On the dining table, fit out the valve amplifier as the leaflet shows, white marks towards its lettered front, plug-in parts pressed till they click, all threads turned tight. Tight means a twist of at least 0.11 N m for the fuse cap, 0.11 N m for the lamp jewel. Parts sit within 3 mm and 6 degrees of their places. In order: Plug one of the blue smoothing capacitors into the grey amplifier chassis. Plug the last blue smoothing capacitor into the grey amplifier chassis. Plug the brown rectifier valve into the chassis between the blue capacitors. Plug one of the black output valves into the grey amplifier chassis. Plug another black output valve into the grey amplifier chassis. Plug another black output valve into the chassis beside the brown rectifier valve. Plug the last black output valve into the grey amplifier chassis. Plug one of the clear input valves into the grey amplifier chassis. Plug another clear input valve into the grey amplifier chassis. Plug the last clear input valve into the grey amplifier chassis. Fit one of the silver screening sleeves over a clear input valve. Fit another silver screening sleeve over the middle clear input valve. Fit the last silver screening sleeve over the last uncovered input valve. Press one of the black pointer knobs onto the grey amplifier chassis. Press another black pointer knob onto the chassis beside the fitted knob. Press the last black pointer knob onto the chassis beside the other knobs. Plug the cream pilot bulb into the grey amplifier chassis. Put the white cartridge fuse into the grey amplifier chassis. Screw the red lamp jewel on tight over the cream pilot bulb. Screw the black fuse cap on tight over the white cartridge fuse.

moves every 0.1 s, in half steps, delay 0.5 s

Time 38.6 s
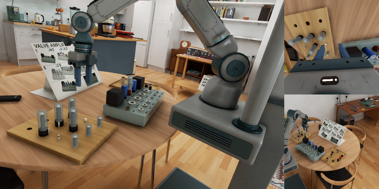C520 R450563414501600500540500591046e526460425

hold
hold
R500500500
hold
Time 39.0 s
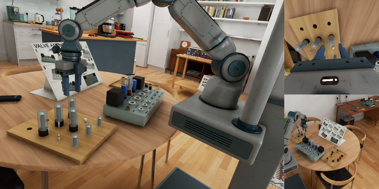C520 R443570407500600500541500591046e519469420

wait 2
R498508501
R497518502
R497534502
R500546503
R501552502
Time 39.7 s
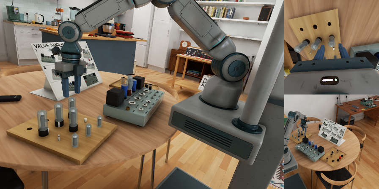C520 R443571407500600500541500591046e519469420

R502548499
R502534499
R500522500
hold
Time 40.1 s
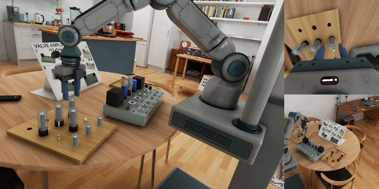C520 R442577407500600500541500591046e516473420

hold
hold
R502500499500500500460
R500500500500500500460
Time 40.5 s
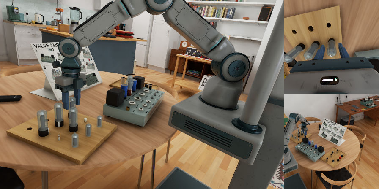C520 R443585407500600500541500591046e514476420

R500500500500500500465
hold
hold
hold
hold
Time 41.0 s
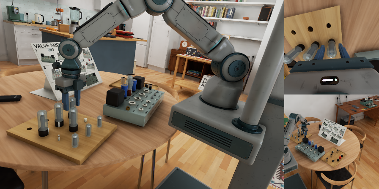C520 R442585407500600500541500591035e514477420

hold
R500488500
R500472500
R501448502
R505426506
R516402518
R532390531
R549396550
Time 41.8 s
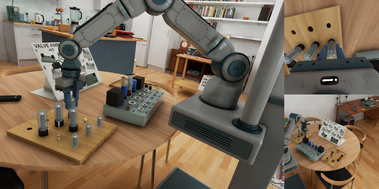C520 R442585407500600500541500591027e514476420

R564410566
R578432581
R588448586
R591462591
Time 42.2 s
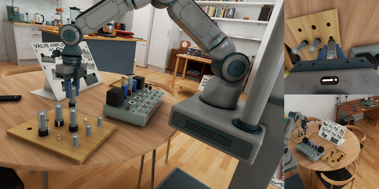C520 R444568410499600500541500591027e523464422

R593466593
R593468593
R593468593
R593470593
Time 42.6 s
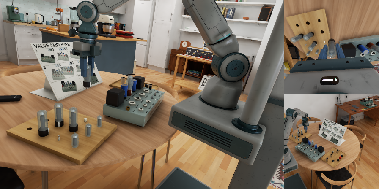C520 R458551424499600500541501591027e538449429

R593470593
R591468591
R590470592
R591484594500502497500
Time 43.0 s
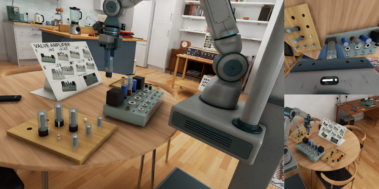C520 R475544440499600500541500591027e551442433

R590506590
R580542580
R566574565500500500500
R544596544
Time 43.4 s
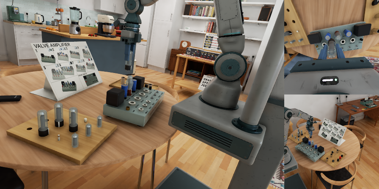C520 R494538459499600500541500591027e567435436

R528600526
R515590513
R508572507
R502548503
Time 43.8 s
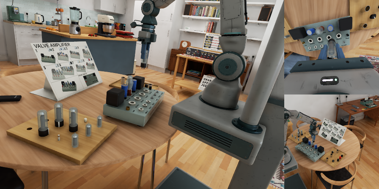C520 R514541479500600500542500591027e573434439

R500530500
R499514498
hold
hold
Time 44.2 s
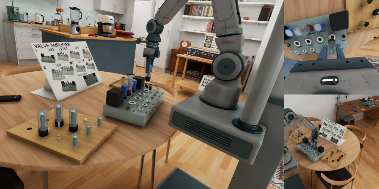C520 R519559484500600499542500591027e566437446

hold
hold
hold
hold
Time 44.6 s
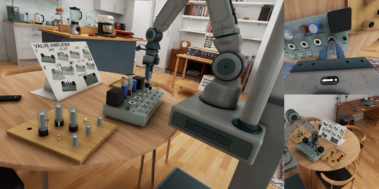C520 R519567484500600500542500591027e562440449

R501502502
R501508502
R501512502
R498512501
R498508501
R500508500
R500510500
R500510500
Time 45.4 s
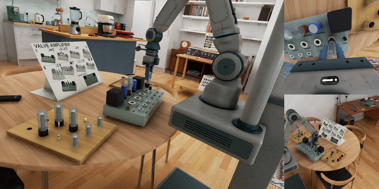C520 R519567485500600500542500591027e562440450

R500510500
R502512499
R500516500
R500518500
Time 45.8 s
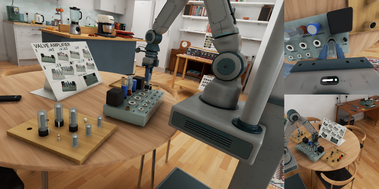C520 R519569485500600500542500591027e560441451

R500520500
R503522500
hold
hold
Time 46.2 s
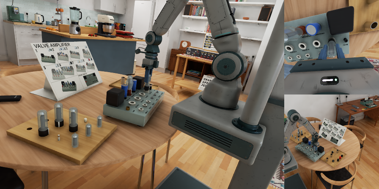C520 R519571485500600500542500591027e559442452

R500508500
R502502499
R502500499
R502500499500500500500
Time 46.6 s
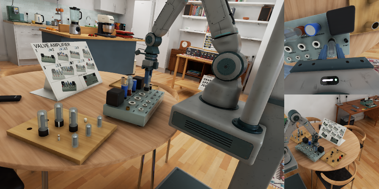C520 R519573485500600500542500591027e558442453

hold
hold
R500500500500500500512
hold
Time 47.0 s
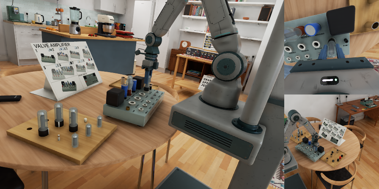C520 R519573485500600500542500591027e559442452

hold
R500500500
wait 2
R500488500
R500474500
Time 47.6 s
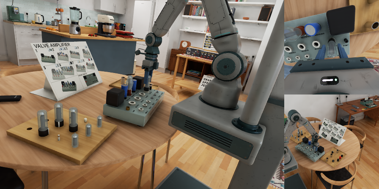C520 R519573485500600500542500591039e559442452

R500448500
R499428498
R488418484500494500500
R475428461499488498507
R453450430499480498500
R435472406500474500500
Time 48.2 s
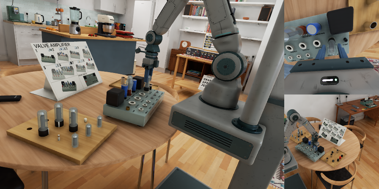C520 R519569485500600500542500591039e560441451

R426494393500468500500
R424506389500462500500
R424514389500460500500
R426514388498458501500
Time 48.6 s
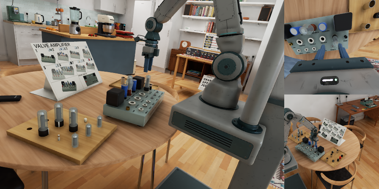C520 R516554479500600500537500593046e568436443

R424516387498456501500
R424514389500454500500
R424514389500454500500
R424514387498454501500
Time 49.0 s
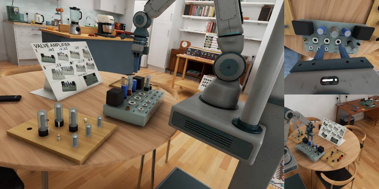C520 R500552457500600500513500599046e565436438

R426516388498456501500
R424516389498458501500
R424518389500460500500
R427520390500464500500
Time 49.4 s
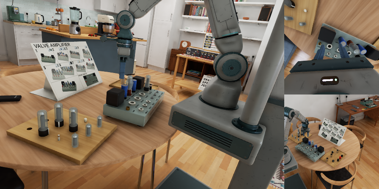C520 R485555434500600501481499598046e554440434

R430526397498468501500
R437532407498474501500
R452540428498482501500
R468546452501488502500
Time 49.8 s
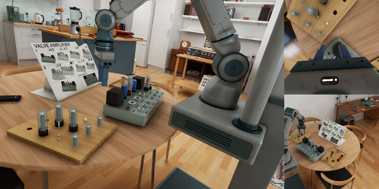C520 R469558411500600500452500588046e540448429

R483538475
R493526491
R499514498498500501500
hold
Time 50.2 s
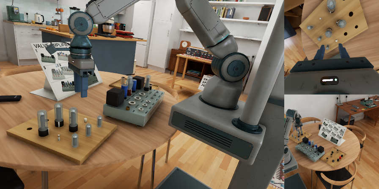C520 R454565389501600500433501575046e524463419

hold
hold
hold
R500506500
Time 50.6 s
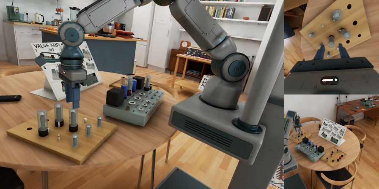C520 R452572385500600500432500573046e520468417

R500516500500498500500
R503532500500496500500
R503544500500494500500
R502550499
R500546500500496500500
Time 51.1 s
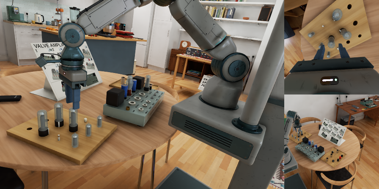C520 R452572386500600500432500573046e520468417

R500534500
R501520502
R500508500
hold
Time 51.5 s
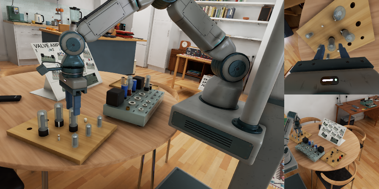C520 R452580385500600500429500571046e517471417

hold
R500500500500500500460
R500500500500500500460
R500500500500500500472
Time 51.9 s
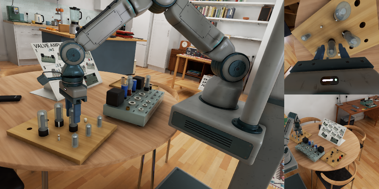C520 R452585385500600500429500570046e515474416

hold
hold
hold
R501488502
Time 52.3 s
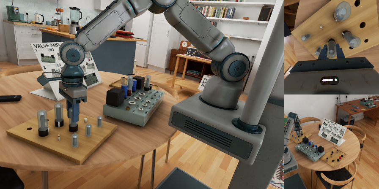C520 R452585385500600500429500570027e515474416

R501474502
R501450502500502500500
R502430503500506500500
R508404514500514500500
R521392527500522500500
R537396547500528500500
R550412567500534500500
